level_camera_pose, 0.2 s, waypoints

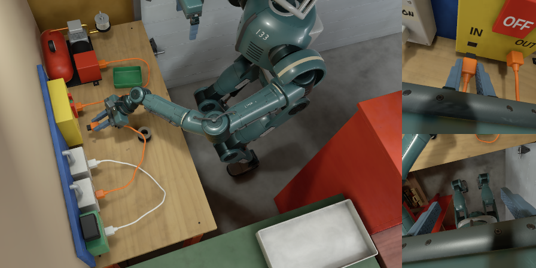R 45 920 832, 0 100 0, -35 0 94, 110. L -255 1266 634, -77 58 -28, -33 1 94, 24. Base. Camera 2099, 9 90 43, 100 -10 0
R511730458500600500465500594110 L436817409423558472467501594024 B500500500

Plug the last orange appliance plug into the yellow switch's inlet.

L434817408423558473467501594001
